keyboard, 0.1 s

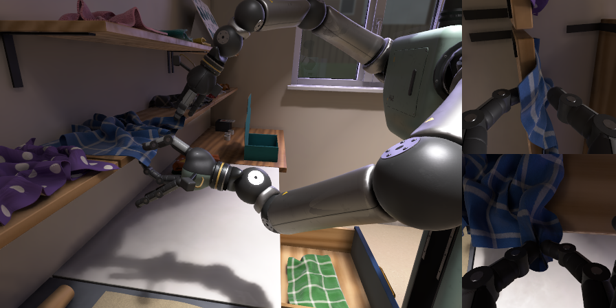R -142 142 756, -57 82 2, 3 0 100, 0, tips 0 -8 144, 23 77 145, 0 9 147, -23 87 141. L -173 194 552, -96 -21 16, 23 -97 10, 17, tips 0 17 145, 23 -103 129, 0 -18 146, -23 -103 129. Base. Camera 1268, 1 32 95, 100 -2 0

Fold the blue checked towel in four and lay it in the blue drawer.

L> a1 x8 thumb 0 -1 0 middle 0 1 0
